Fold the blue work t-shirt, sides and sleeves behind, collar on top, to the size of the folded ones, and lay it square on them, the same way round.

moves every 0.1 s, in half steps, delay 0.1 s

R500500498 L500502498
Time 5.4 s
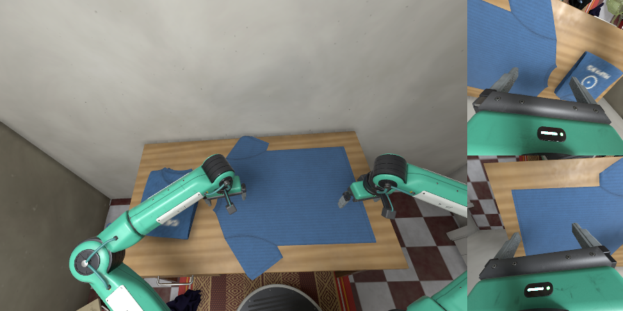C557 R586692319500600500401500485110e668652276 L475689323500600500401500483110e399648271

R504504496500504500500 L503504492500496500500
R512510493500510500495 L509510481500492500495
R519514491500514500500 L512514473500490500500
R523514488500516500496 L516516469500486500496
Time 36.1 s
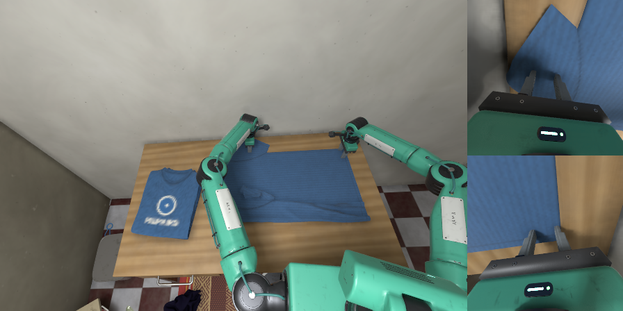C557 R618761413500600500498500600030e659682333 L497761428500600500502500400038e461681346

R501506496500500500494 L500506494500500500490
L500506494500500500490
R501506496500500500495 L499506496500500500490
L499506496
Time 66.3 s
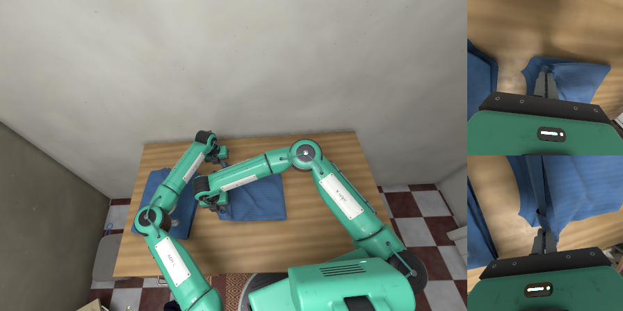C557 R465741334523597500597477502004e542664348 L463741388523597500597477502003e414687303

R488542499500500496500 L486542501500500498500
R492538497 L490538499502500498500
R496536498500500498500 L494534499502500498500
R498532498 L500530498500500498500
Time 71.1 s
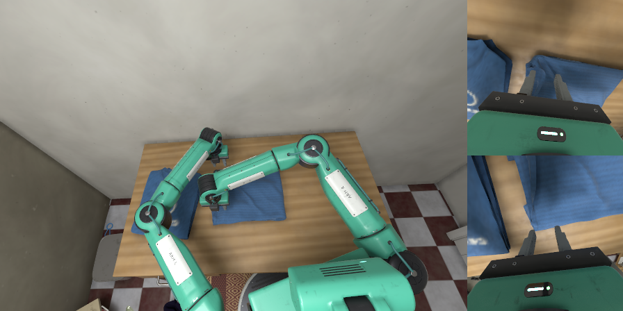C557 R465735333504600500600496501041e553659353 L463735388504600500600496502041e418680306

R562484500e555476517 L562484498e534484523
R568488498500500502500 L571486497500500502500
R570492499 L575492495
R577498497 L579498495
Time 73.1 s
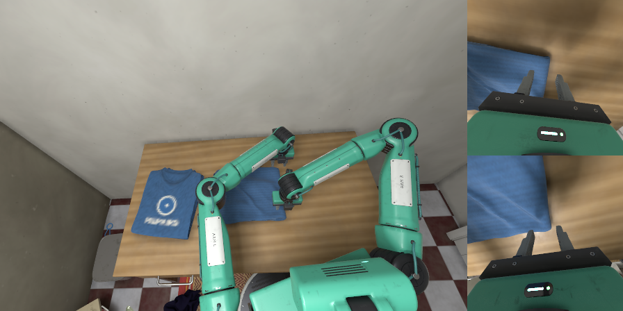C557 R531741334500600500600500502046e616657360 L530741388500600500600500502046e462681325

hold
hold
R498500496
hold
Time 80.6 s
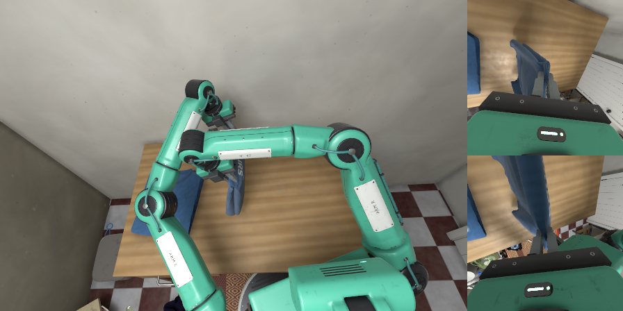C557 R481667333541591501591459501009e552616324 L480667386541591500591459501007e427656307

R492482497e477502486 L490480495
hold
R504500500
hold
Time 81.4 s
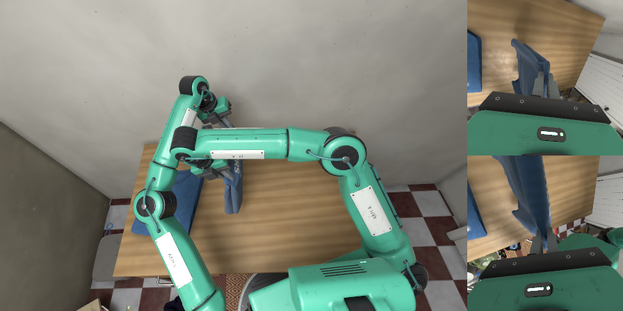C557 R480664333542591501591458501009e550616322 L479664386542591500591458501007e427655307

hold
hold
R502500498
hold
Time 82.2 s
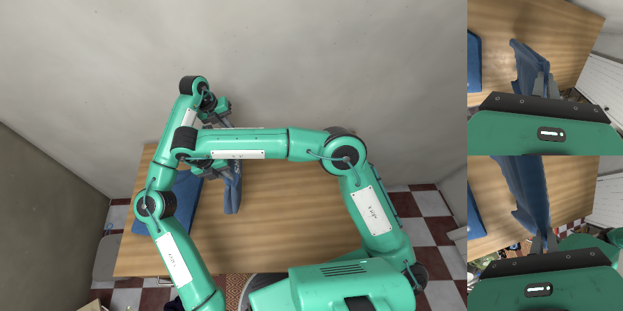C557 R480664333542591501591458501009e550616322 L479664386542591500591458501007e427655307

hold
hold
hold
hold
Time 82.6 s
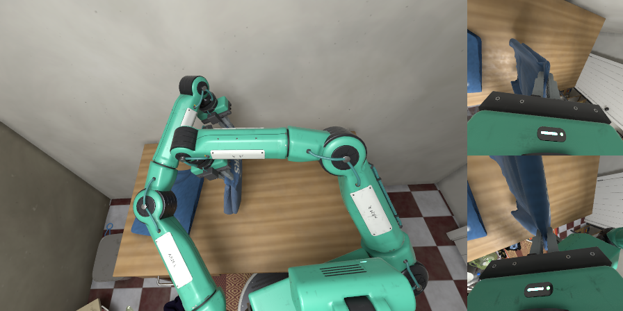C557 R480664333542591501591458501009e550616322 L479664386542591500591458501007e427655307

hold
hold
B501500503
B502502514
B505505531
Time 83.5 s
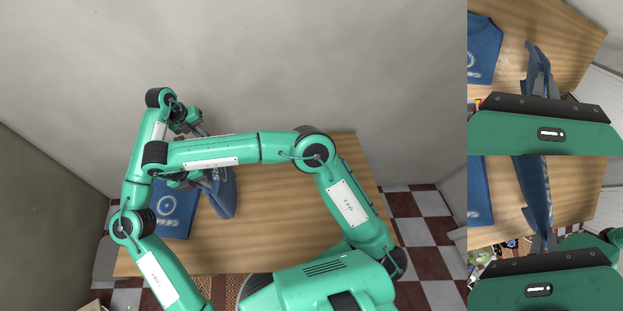C557 R457664322542591508589458518009e527616325 L446664374542591508589458518007e409655287

B510510561
B509508554
B507506543
B504504527
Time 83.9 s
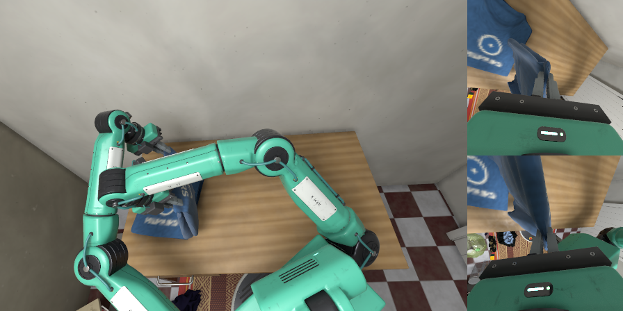C557 R437664309540590516585457532009e507616323 L418664358540590515584457532007e397655266

hold
L508500502
hold
hold
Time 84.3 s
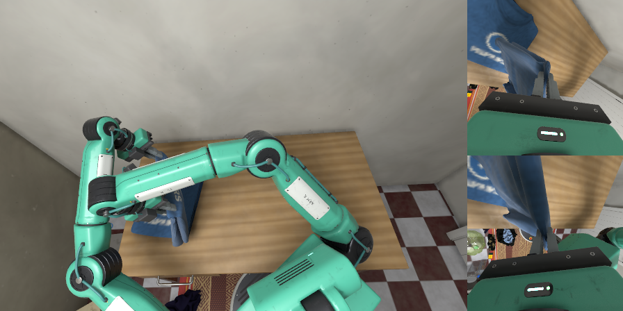C557 R436664308539591516584458533009e505616323 L417664357539591516584458534007e396655264

hold
hold
hold
hold
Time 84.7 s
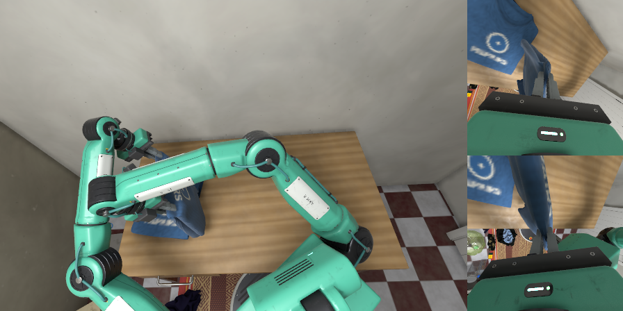C557 R436664307539591516584458533009e505616323 L416664357540590516584457534007e396655264

hold
hold
hold
hold
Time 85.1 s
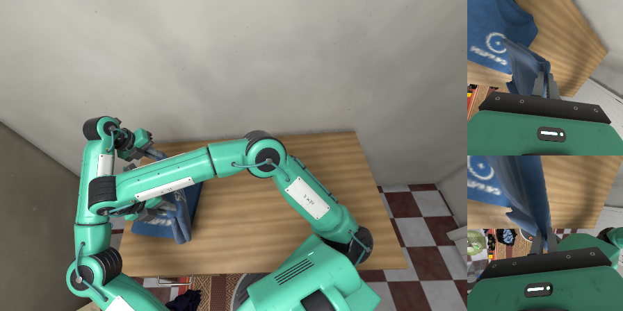C557 R436664307539591516584458533009e505616323 L416664357540590516584457534007e396655264

hold
hold
hold
hold
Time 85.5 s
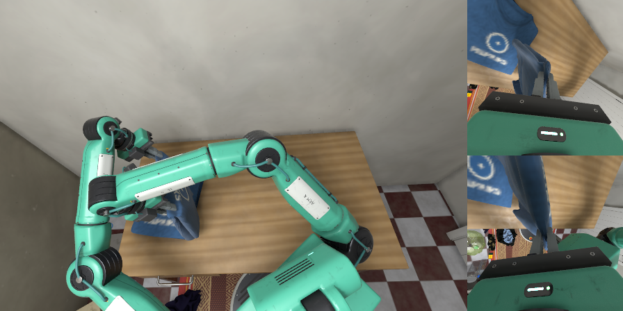C557 R436664307539591516584458533009e505616323 L416664357540590516584457534007e396655264

hold
hold
hold
hold
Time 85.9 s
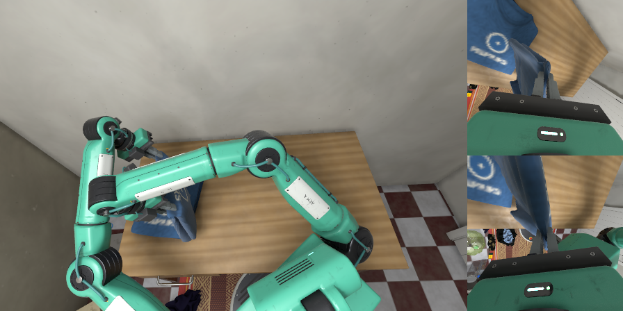C557 R436664307539591516584458533009e505616323 L416664357540590516584457534007e396655264

hold
hold
hold
hold
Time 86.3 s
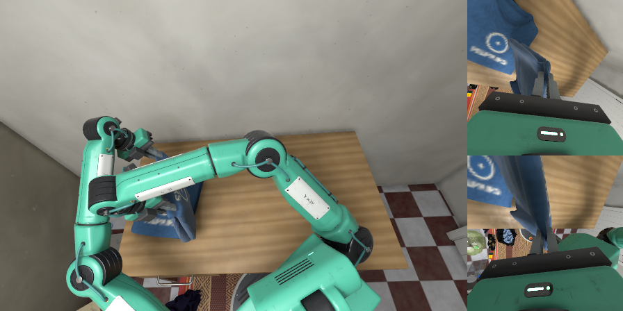C557 R436664307539591516584458533009e505616323 L416664357539590516584457534007e396655264

hold
hold
hold
hold
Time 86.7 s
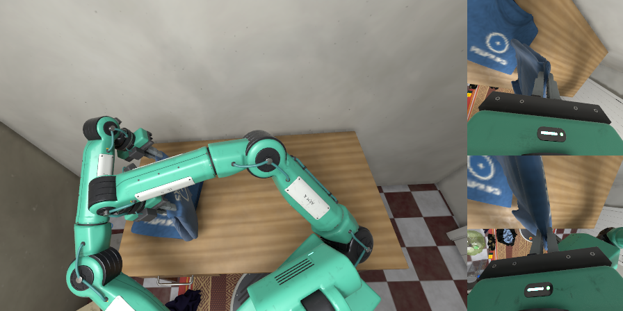C557 R436664307539591516584458533009e505616323 L416664357540590516584457534007e396655264

hold
hold
hold
hold
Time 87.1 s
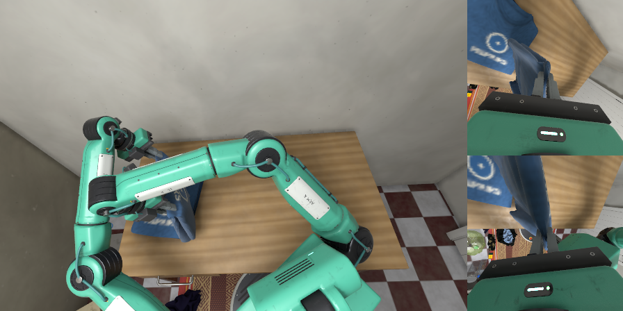C557 R436664307539591516584458533009e505616323 L416664357539590516584457534007e396655264

hold
hold
hold
hold
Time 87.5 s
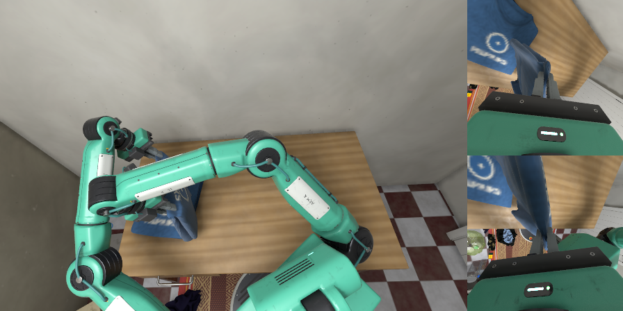C557 R436664307539591516584458533009e505616323 L416664357540590516584457534007e396655264

R503502504500498500500 L501500503
R503502508501496498500 L499500506501496498500
R505500513500494496500 L496500509501494498500
R505500518500492496500 L491502513502492496500
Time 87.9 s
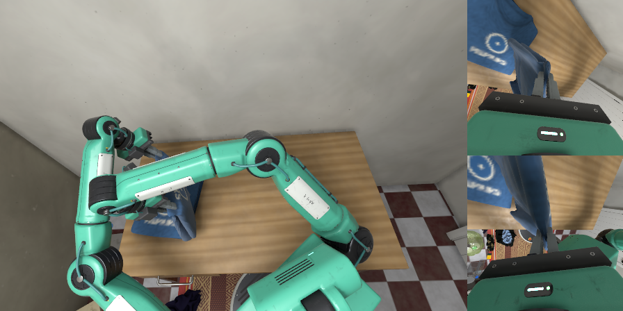C557 R436664309540590517583456535009e505616323 L415664358540590517583457535007e396655265

R504502524502492496500 L489502517503490495500
R504502529503490495500e496498491 L488500521503490495500
R504500533504488493500e498494481 L486500524504488493500
R504500538506486492500e497496483 L484500528506486492500
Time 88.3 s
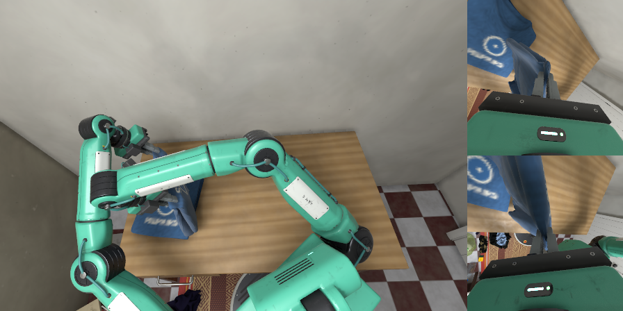C557 R436664316543588522578452541009e505616322 L412664363543588522578452541007e398656267

R503502544506484492500e495498488 L480500530506484492500
R503502548505482489500e495500493 L477500533506482492500
R505500554507482490500e495504497 L476502535507482490500
R504502555509482491500e495506502 L475500537508480488500
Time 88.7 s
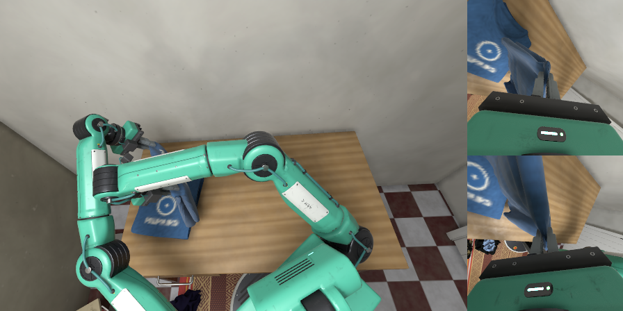C557 R436664325545584530569446547009e504615320 L407664369545584530570446547007e399657269

R504502560509480491500e495508506 L474500539510478489500
R502500563510478489500 L474500539509478491500
R503500566510478489500 L473502540510478489500
R501502570510478489500 L472500542512478490500
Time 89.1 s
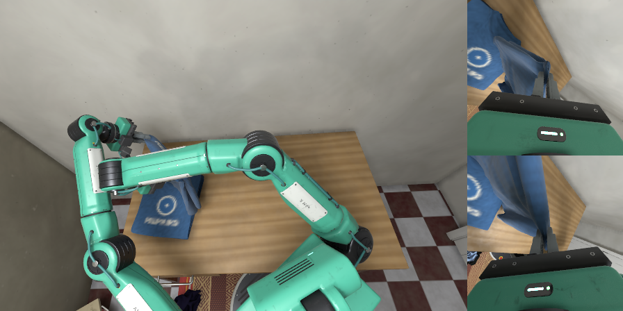C557 R436664342546577544555436553009e505616323 L399664380546577544555436553007e403658274

R500504572512476490500 L473500540512476490500
R499502573513476491500 L473500540513476491500
R499500573513476491500 L474502539513476491500
R498502572513476491500 L474500539513476491500
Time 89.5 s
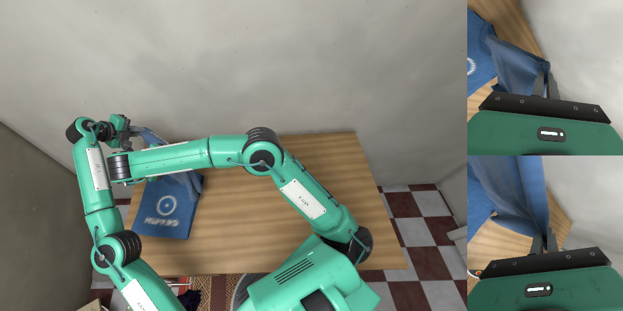C557 R436664356543570557542428556009e505617325 L393664388543570557542428555007e405659276

R497504574513476493500 L475500537513476491500
R497506574514478494500 L478504536513478493500
R496508572514478494500e504504515 L480508535514478494500
R495512569513478495500e504506515 L481512533514478494500
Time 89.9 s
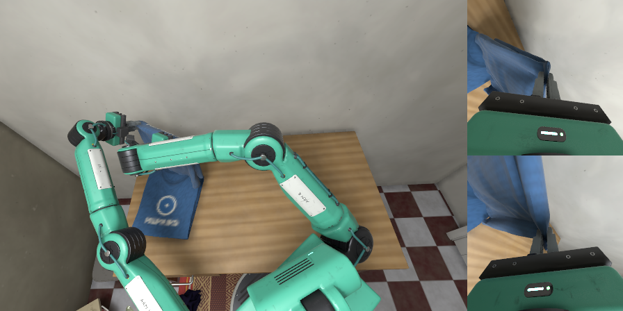C557 R434665373537561570528421554008e507618330 L387665397536561570528421554007e407661279

R494516566513478495500e506512528 L479516530513478495500
R495520564513480495500e507524544 L485518530513480495500
R494522562513482497500e509530549 L486520529513482495500
R496524558510482498500e511532550 L485522526513482497500
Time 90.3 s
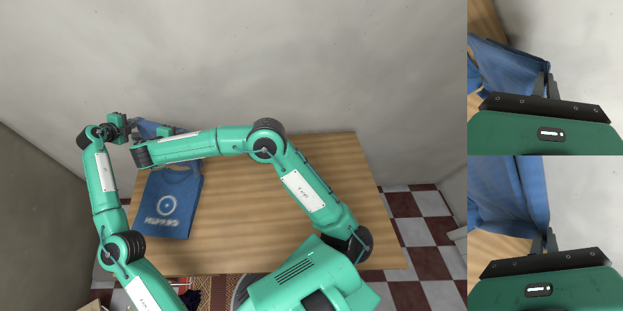C557 R432669389526551582515414549008e510622338 L382669405526551582516414549007e404667278

R495524551510484498500e509528540 L488522521511484496500
R496522545510486498500e506528537 L491522518511486496500
R496522540510486498500e507532539 L492522516510486498500
R496522536509488500500e507534539 L493520514507488499500
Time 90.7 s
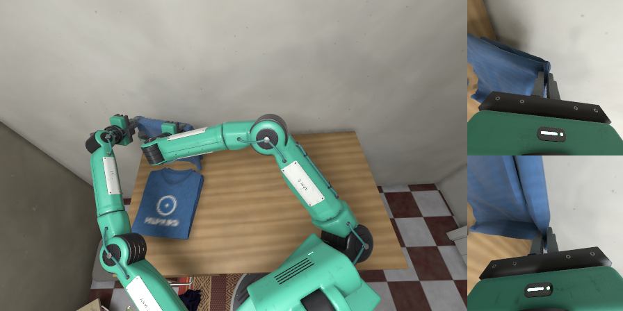C557 R431674400517545587508411545008e513627347 L379674411517545588509411544007e402673277

R498518530507490499500e505532534 L496516512505492498500
R499514524507492499500e504526524 L497516510505492498500
R498512517e499516511 L499512506504494500500
R499510511502496501500 L499506502504496500500
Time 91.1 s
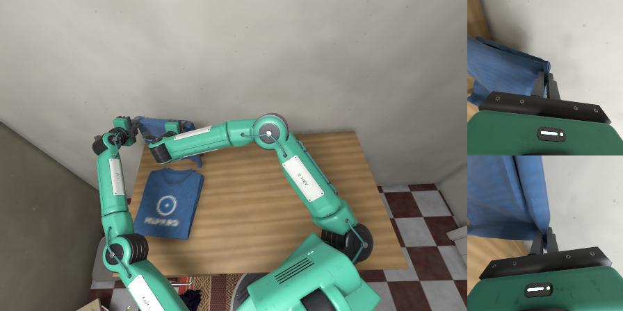C557 R430678406512542590505409541008e514632353 L377678414512542590506409541007e403675278

R502502505
L502502496
hold
hold
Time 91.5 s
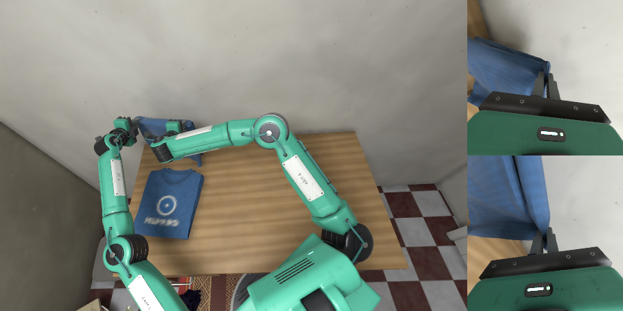C557 R430678407511541590505409541008e515632353 L377678414511541591505409540007e403676278

hold
R502500496503500499500
L504498496
L504498493
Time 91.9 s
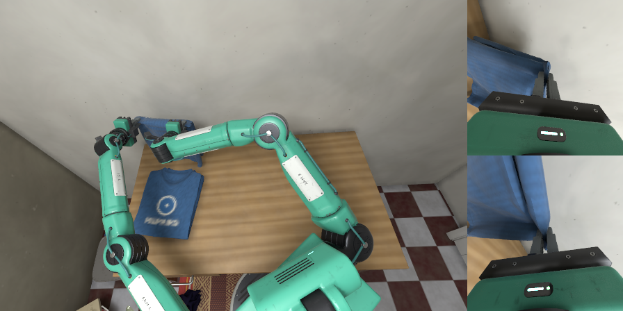C557 R430678407511541591505409540008e514632353 L377678414511541591505409540007e402676278

R503500499
hold
hold
hold
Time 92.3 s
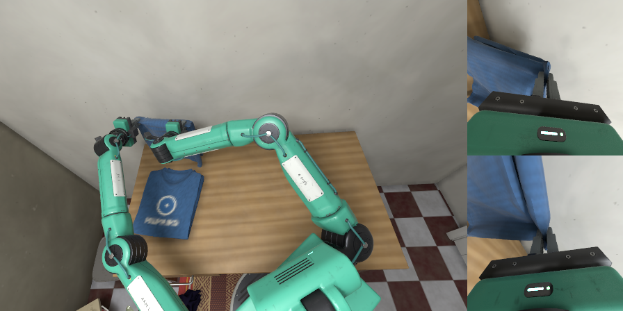C557 R430678407511541591505409540008e514632353 L377678414511541591505409540007e402676278

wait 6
R502510496 L503508495
R501518494 L504518493
R501526489498500499500 L502526487498500499500
R501530485496500500500 L500530482496500500500
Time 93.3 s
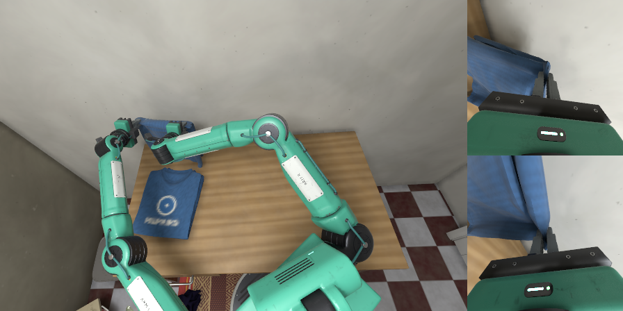C557 R430681407511541591505409540008e514633353 L377681413511541591505409541007e400678276

R500532473 L498530472
R498530463496500500500 L499530462497500501500
R495528455493500501500 L496528453494500499500
R495524451492500503500 L496524449491500500500
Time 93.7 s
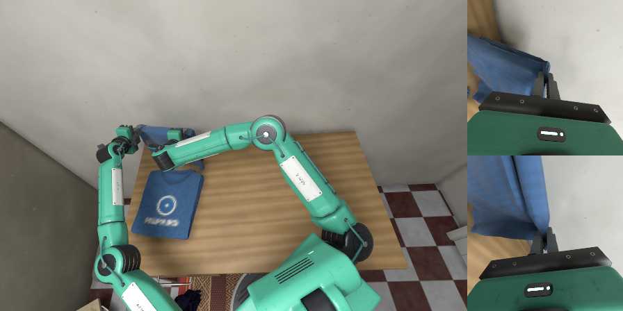C557 R429688400511544589505410544008e512635353 L376688407511544589506410544007e393681267

R497524447492500503500 L498524445490500502500
R496522445491500500500 L497522443491500500500
R495522442491500500500 L494522441491500500500
R494526441491500500500 L494524441490500502500
